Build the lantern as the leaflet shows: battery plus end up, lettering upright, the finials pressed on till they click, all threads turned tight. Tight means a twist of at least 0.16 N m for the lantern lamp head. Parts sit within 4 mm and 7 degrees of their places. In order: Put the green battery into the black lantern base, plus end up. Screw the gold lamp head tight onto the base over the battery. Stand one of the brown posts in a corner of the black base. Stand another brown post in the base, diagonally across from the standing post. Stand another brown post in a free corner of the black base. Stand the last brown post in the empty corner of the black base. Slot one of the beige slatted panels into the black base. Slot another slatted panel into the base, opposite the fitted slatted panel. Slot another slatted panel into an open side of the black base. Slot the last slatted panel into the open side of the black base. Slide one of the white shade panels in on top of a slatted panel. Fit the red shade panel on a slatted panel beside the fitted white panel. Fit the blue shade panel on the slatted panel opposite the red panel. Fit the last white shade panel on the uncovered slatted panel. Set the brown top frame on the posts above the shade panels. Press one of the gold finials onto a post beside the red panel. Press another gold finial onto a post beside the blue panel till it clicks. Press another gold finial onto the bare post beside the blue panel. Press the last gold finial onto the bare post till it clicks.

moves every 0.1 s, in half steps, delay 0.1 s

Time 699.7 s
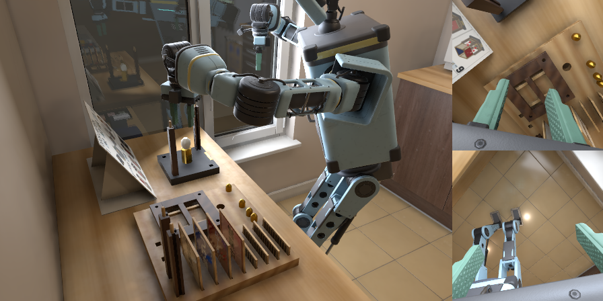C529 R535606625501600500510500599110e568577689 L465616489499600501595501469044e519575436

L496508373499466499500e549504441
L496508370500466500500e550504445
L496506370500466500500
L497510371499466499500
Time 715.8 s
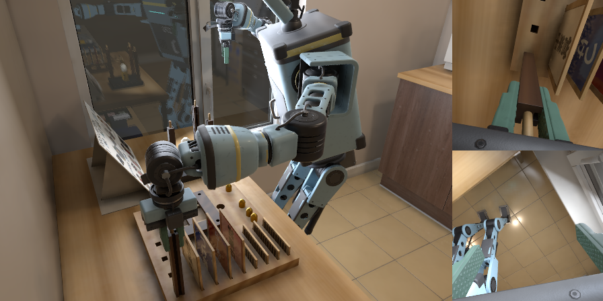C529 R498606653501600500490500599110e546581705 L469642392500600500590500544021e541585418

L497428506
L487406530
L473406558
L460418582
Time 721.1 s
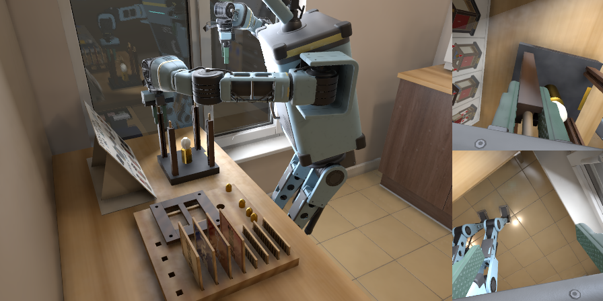C529 R498606653501600500490500599110e546581705 L433642559500600501590500543021e485586502

hold
L500500500
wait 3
L500500500500500500523
hold
hold
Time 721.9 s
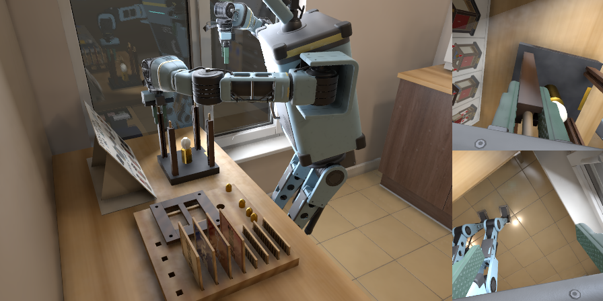C529 R498606653501600500490500599110e546581705 L433642559500600501590500543031e485586502

hold
L500494500
L500462500
L503424500
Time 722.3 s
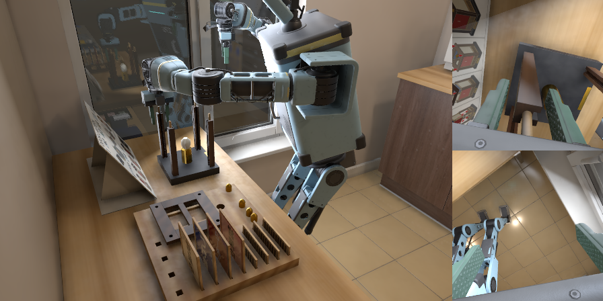C529 R497606653501600500490500599110e546581705 L433641559500600501590500543044e485584502

L507392499
L514386494
L537436481e503462458
L563496467e501492421
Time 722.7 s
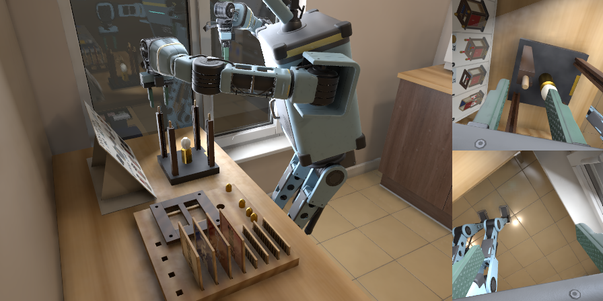C529 R498606654501600500490500599110e546581705 L436619558499600501590500543044e486574498

L557536467
L534554481499500499500
L516542493
L506520500
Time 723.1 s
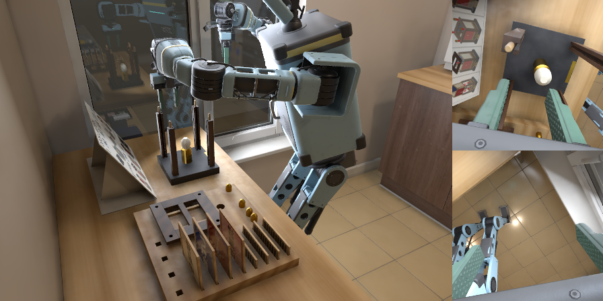C529 R498606653501600500490500599110e546581705 L446626553500600500590500543044e486578488

hold
hold
hold
B500497504
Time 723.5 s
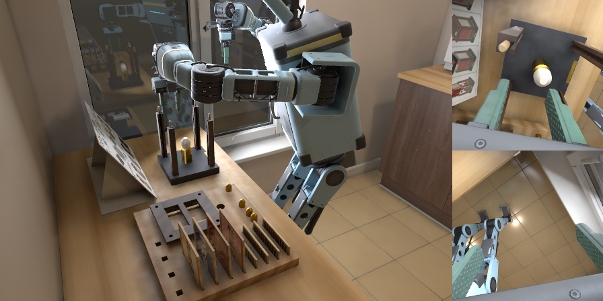C529 R498606653501600500490500599110e546581705 L446628553500600500590500543044e486579488

B499491512
B499483523
B498476532
B498471538
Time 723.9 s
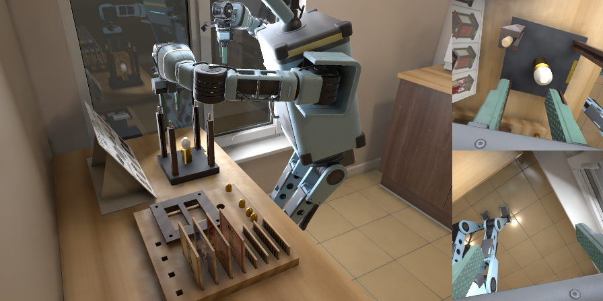C529 R493605654501600500485500599110e537581710 L447628551500600500588500547044e490579489

B498469541
B498470540
B498473536
B499478529
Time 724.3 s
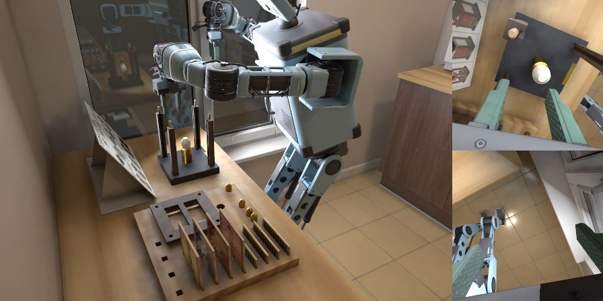C529 R482606658501600500473500596110e518581718 L448628550500600500582500557044e499579493

B500486519
B500494509
hold
hold
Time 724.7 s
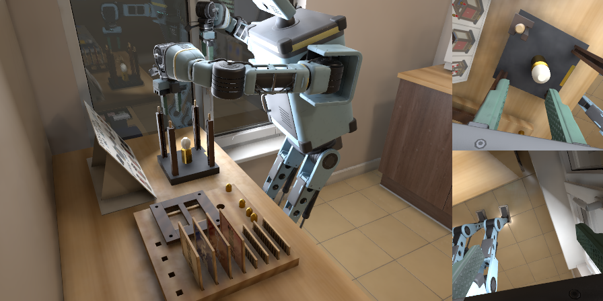C529 R476606659501600500469500595110e512581719 L448628550500600500579500561044e501579494

hold
hold
hold
hold
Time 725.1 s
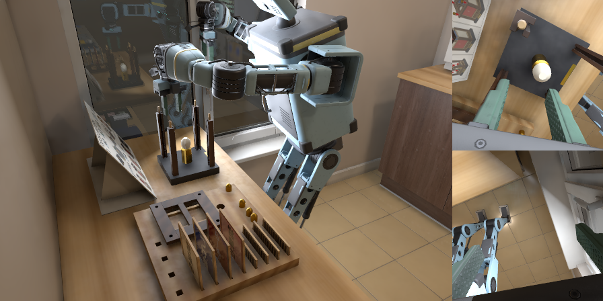C529 R477606658501600500469500595110e513581719 L448628549500600500579500561044e501579494

hold
L522510471500502500484
L546520441
L563528416500504500500
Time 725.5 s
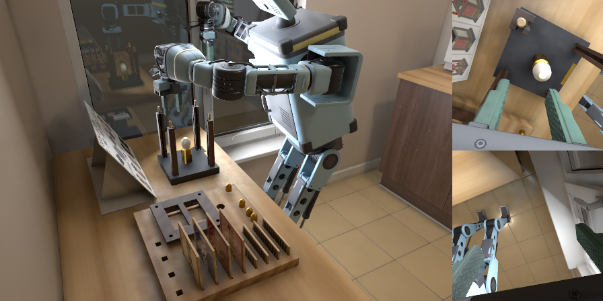C529 R477606659501600500469500595110e513581719 L451629545500600500580500561033e504580486

L572532405500506500500e559516395
L576534400500506500500e570516395
L577534402501506499500e579518403
L579534400e587518409
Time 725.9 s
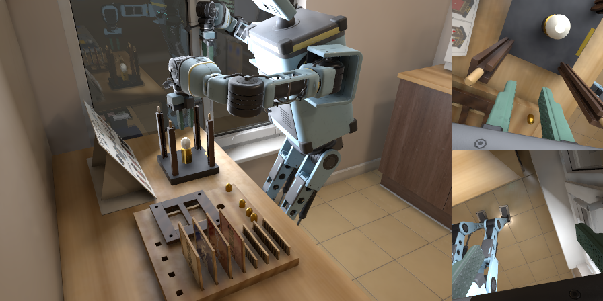C529 R477606658501600500469500595110e513581719 L467636525499600500582501557028e519584464

L576534400499504499500e593516417
L577536399499506499500e600516425
L576534400500506500500e608512433
L577536399501506499500
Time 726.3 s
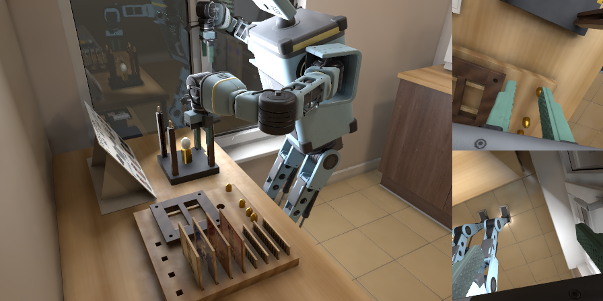C529 R477606658501600500469500595110e513581719 L484643504499600500584501554028e541587447

L579534400500506497500
L577534402499504499500
L577534399499504499500
L577534399500506500500
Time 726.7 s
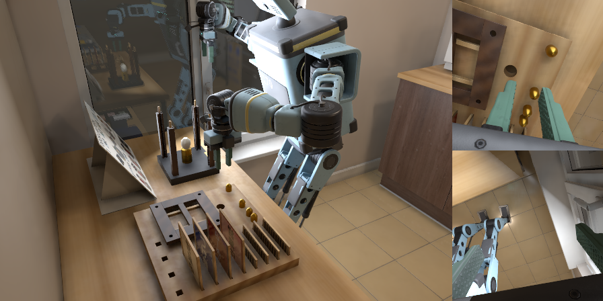C529 R477606658501600500469500595110e513581719 L501651482500600500586500551028e567589438

L579534400500506500500
L579534400500506500500
L577534399
L576532403500504500500
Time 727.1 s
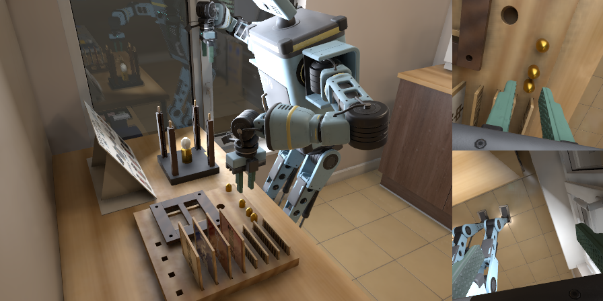C529 R477606658501600500469500595110e513581719 L517658461499600500588500547028e592588438

L572530410499506499500
L559526426
L542518448500502500500
L521508473500502500500
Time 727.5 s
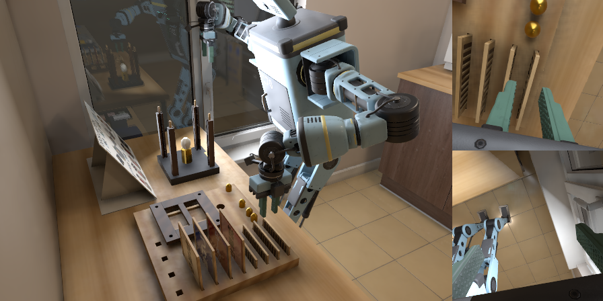C529 R477606658501600500469500595110e513581719 L531664443499600500589500545028e605585441

L506502492
hold
hold
hold
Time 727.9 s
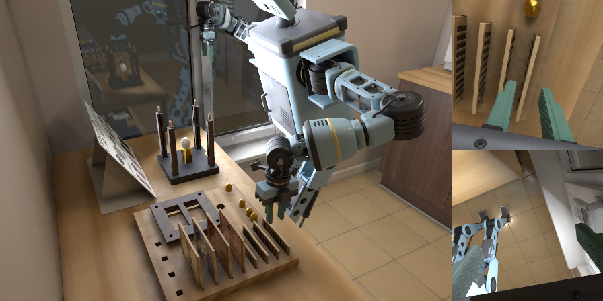C529 R477606658501600500469500595110e513581719 L533665441500600500590500544028e606585442

hold
L499524504
L499548507
L499554504501500499500
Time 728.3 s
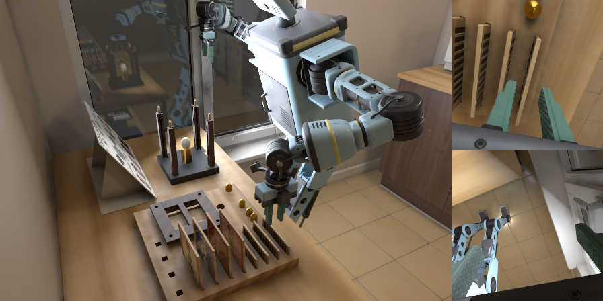C529 R477606658501600500469500595110e513581719 L533670442500600500590500544028e604586441

L499544501
L501526501
hold
hold
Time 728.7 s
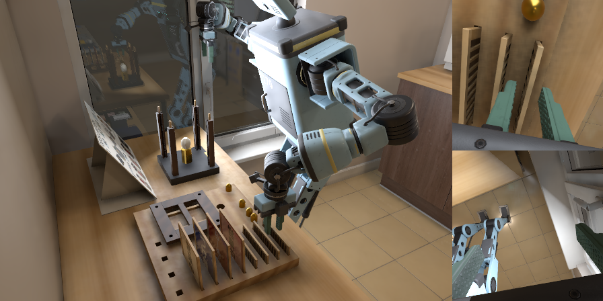C529 R477606658501600500469500595110e513581719 L533676442500600501590500544028e602587440

hold
L500500500500500500472
hold
hold
hold
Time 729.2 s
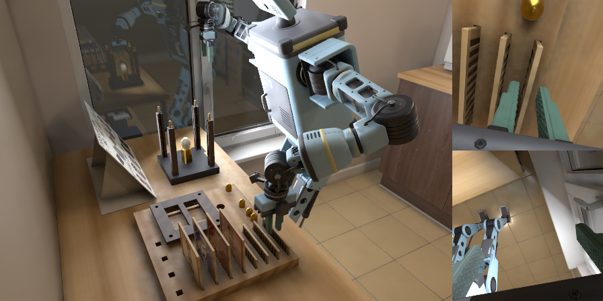C529 R477606658501600500469500595110e513581719 L533676442500600501590500544007e602587440

hold
hold
L499494499
L499460501
L497422503
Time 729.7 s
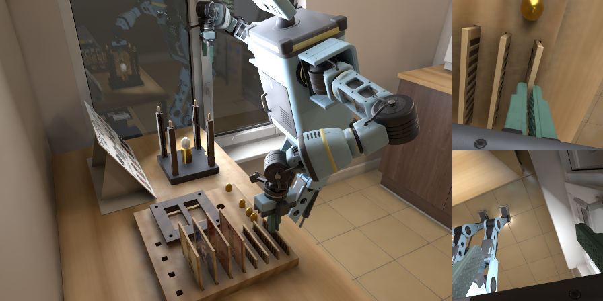C529 R477606658501600500469500595110e513581719 L533674442500600501590500544005e603586441

Re500498500 L494392511500494500500e528492509
L487380524500488500500
L471386551500474500500
L458404575501462499500
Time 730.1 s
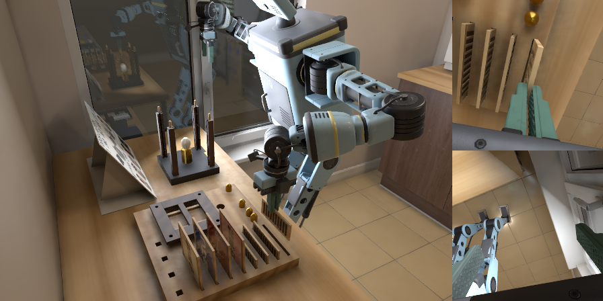C529 R477606658501600500469500595110e513581719 L530651445499600500587501550005e606585442

L445424593501454499500
L440438604500448500500
L438452608500446500500
L437454610501444501500
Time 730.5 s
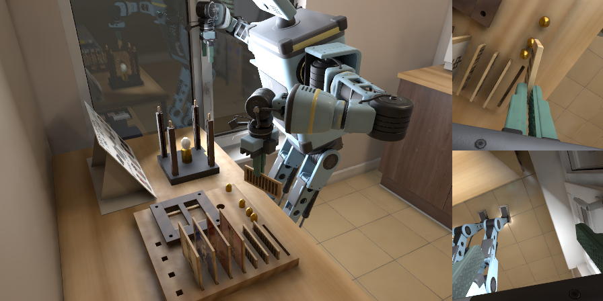C529 R477606658501600500469500595110e513581719 L521637463500600500568500573005e594585438

L437456610501442501500e377484500
L438456611501442501500
L438456611500442500500
L438456611503444500500
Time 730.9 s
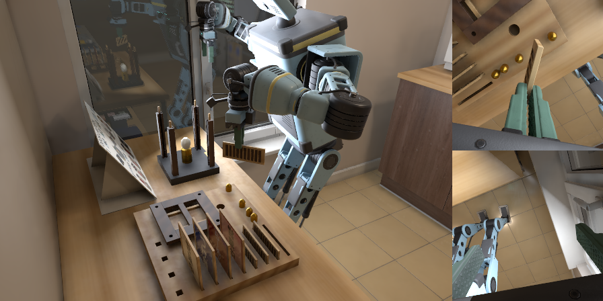C529 R477606658501600500469500595110e513581719 L506626489500600500527500596005e559581440

L437456610501444501500e374468548
L438456611501442501500e381458561
L440456610501444501500e390458571
L442456604501446501500e405460574
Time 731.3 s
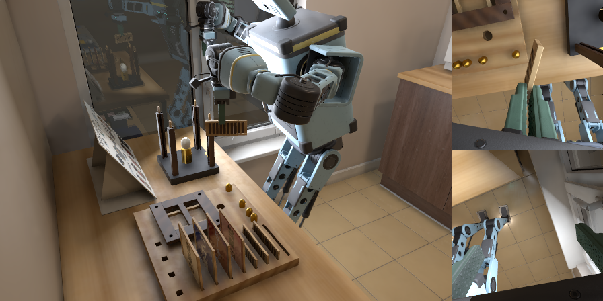C529 R477606658501600500469500595110e513581719 L492617513500600500485500599005e533573453

L454468584500456500500e426470564
L467478558501470501500e453476549
L484488530501484501500
hold
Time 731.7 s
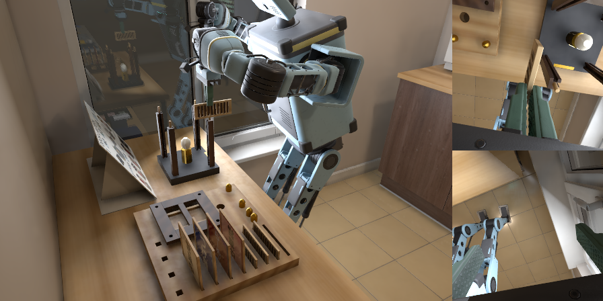C529 R477606659501600500469500595110e513581719 L484611528500600500460500591005e522568463

hold
hold
L470500504
L441502508
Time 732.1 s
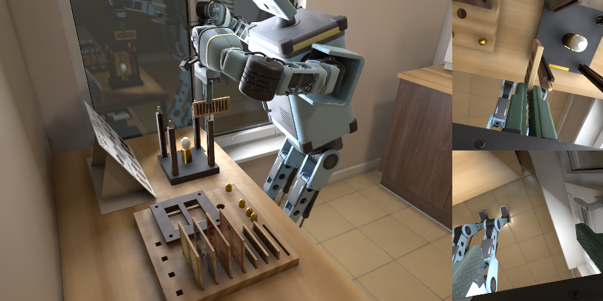C529 R477606658501600500469500595110e513581719 L483610529500600501457499590005e520567464

L419504512
L416504512
L438516511500502500500
L463530505
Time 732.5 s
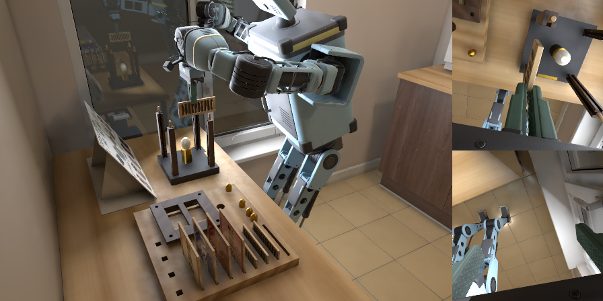C529 R477606658501600500469500595110e513581719 L466611532500600501457499590005e513569473

L484536501
L494534500
L500520500
hold
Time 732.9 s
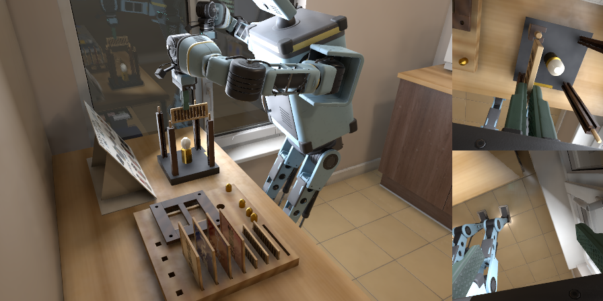C529 R477606658501600500469500595110e513581719 L463618532500600501458499591005e512573473

hold
hold
L500502500
L500504500
L500508500
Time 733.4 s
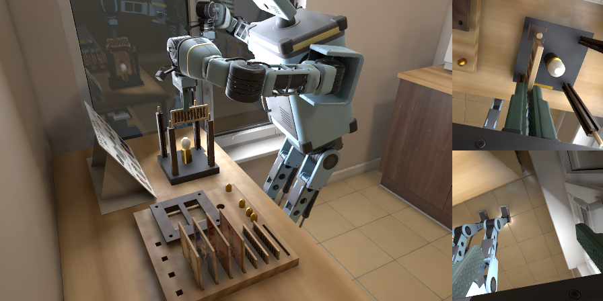C529 R477606658501600500469500595110e513581719 L463618532500600501458499591005e512573473

L500510500
L500510500
L500510500
L500512500
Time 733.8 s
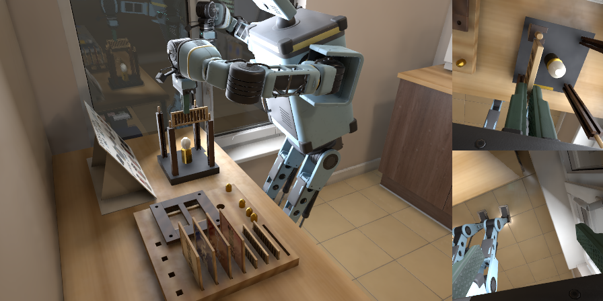C529 R477606658501600500469500595110e513581719 L463621532500600501458499591005e512574473

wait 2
L500500500
hold
L500502500
L500526500e500506497
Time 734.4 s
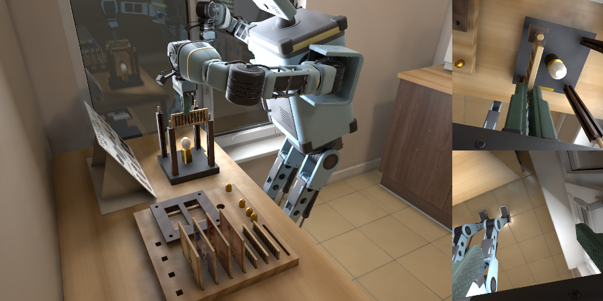C529 R477606658501600500469500595110e513581719 L463622532500600501458499591005e512575473

L500558500e500522497
L499582499e499540496
L497590500e499544499
L500594500499500499500
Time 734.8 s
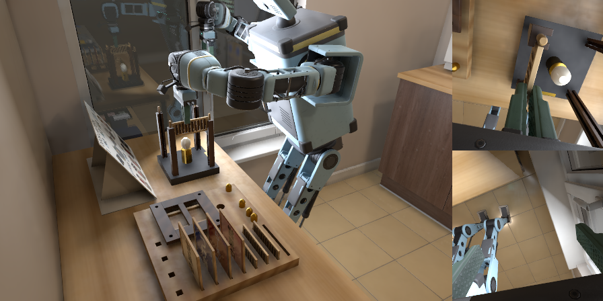C529 R477606658501600500469500595110e513581719 L463635532500600501458499591005e511582473

L497584500497500500500
L500576500492500497500
L500564500487500496500
L500554500489500497500
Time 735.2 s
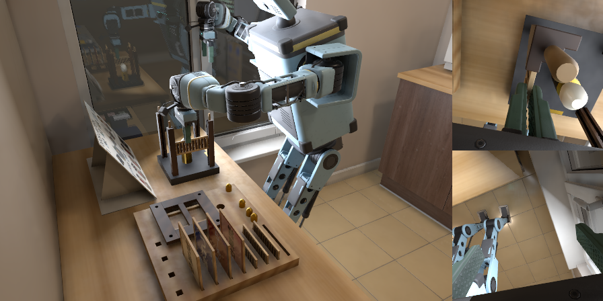C529 R477606658501600500469500595110e513581719 L463653532502600497458504591005e509590476

L500552500492500497500
L499548499
L499544499e497516508
L500542500e497514506
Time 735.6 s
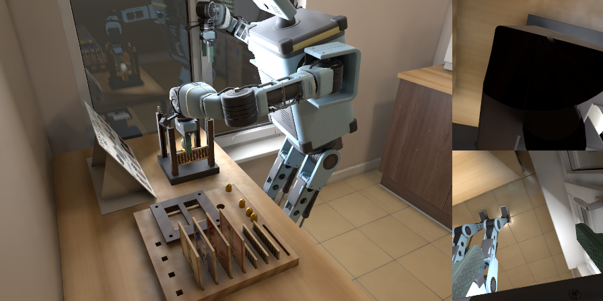C529 R477606658501600500469500595110e513581719 L463664532504600492458509590005e508595479

L500540500
L500528500
L499508499
hold
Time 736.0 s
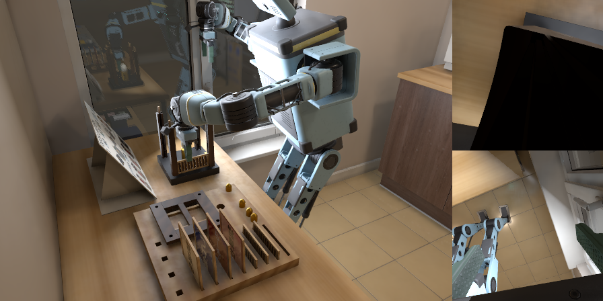C529 R477606658501600500469500595110e513581719 L463670533504600492458509590005e508597479

hold
L500500500500500500500
hold
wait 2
L499500499500500500523
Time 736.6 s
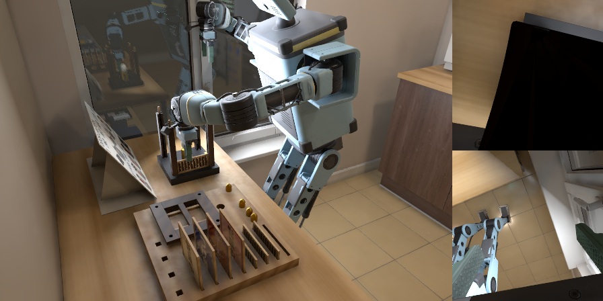C529 R477606658501600500469500595110e513581719 L463670533503600492458509590005e508597479

hold
L500500500
hold
L500492503
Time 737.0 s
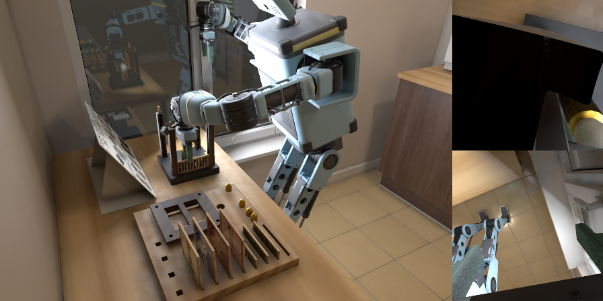C529 R477606658501600500469500595110e513581719 L462670532503600492458509590028e508597479

L499462507500500497500
L496430510
L497406508
L504398499500504500500e504444487
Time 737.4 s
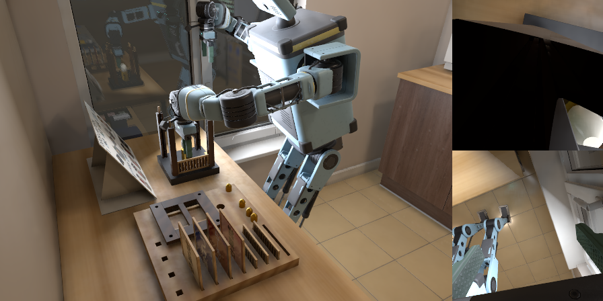C529 R477606658501600500469500595110e513581719 L462660534504600492458509590028e507591479

L520414469501514499500e522448462
L539446440503526497500
L556486411504540496500
L566512393504548499500
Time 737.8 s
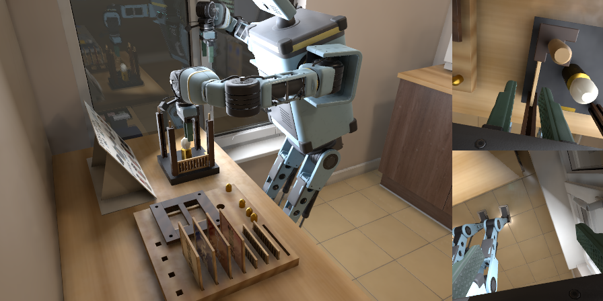C529 R477606659501600500469500595110e513581719 L468644525504600493471508595028e516584467

L572526388503550497500e596508406
L573526389504552496500e604504415
L572526390504552496500e611506425
L572526388503552497500e617508436
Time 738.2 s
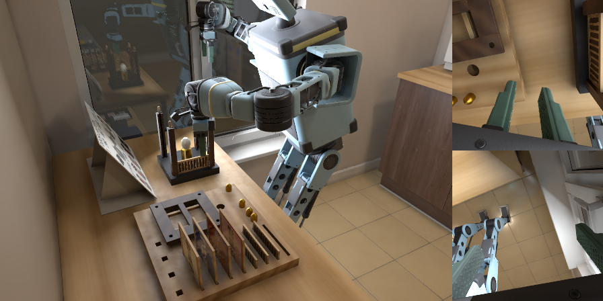C529 R477606658501600500469500595110e513581719 L483649502503600495509505600028e538586448

L572526388503552497500e624508446
L572526388504550499500e625506459
L572528388504550499500e626506469
L572526390501552499500e620504480
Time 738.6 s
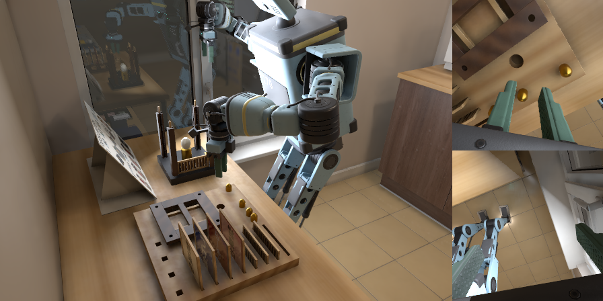C529 R477606658501600500469500595110e513581719 L499655477501600497545502589028e566587438

L573526389501552499500e612502491
L572526390503552500500e603498500
L572526390503552500500
L566524399503548500500
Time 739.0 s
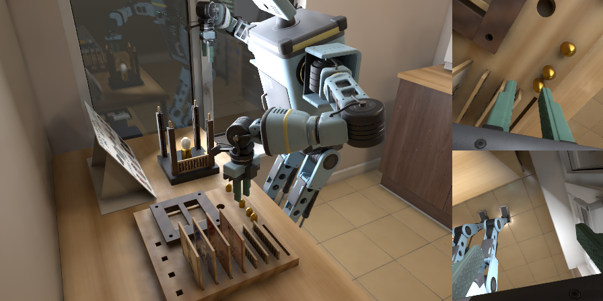C529 R477606658501600500469500595110e513581719 L512660456500600499572500569028e584587437

L553520417501538499500
L537512441500528500500
L517506472500516500500
hold
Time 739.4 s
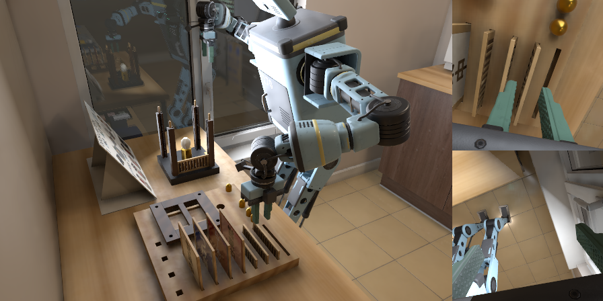C529 R477606658501600500469500595110e513581719 L524664439500600500589500546028e597587439

hold
hold
hold
L500504500
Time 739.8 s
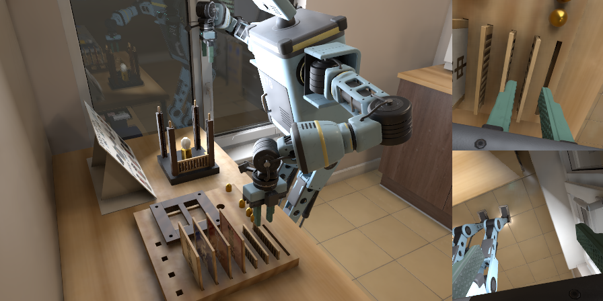C529 R477606658501600500469500595110e513581719 L524664437500600500590500544028e598587439

L501524501
L501548501
L501554501
L500544500
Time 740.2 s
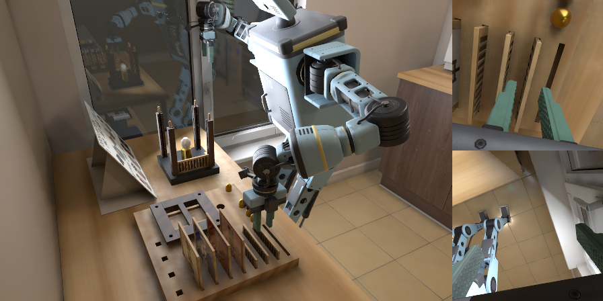C529 R477606658501600500469500595110e513581719 L525672438500600500590500544028e596588439

L500524500
hold
hold
L500500500
L500500500500500500472
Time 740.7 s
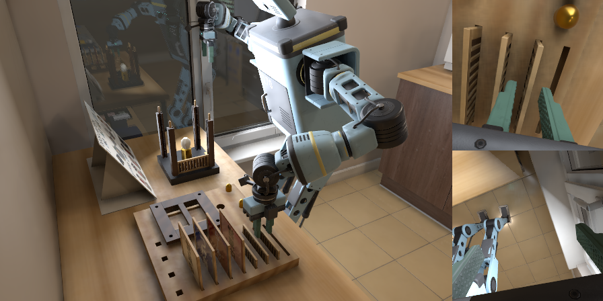C529 R477606658501600500469500595110e513581719 L525675438500600500590500544028e595589439

hold
hold
hold
hold
